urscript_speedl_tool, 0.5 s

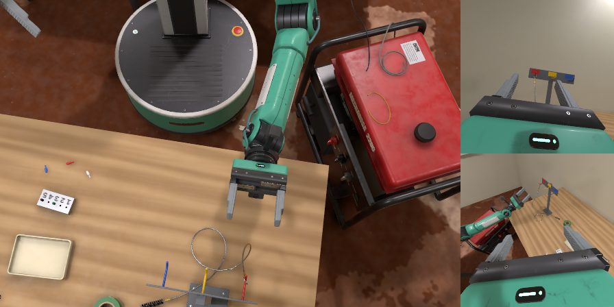R -356 633 372, 65 55 -52, -56 -12 -82, 110. L 47 838 150, -14 -46 -88, -99 1 15, 78. Camera 1066, 0 95 31, 100 0 0

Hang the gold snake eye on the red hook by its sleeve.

speedl(in_tool([0.000, 0.000, 0.001, 0.00, 0.00, 0.00]), a=5) # right
rq_move(0) # right
speedl(in_tool([0.002, 0.000, -0.006, 0.00, 0.00, 0.00]), a=5) # left
rq_move(73) # left
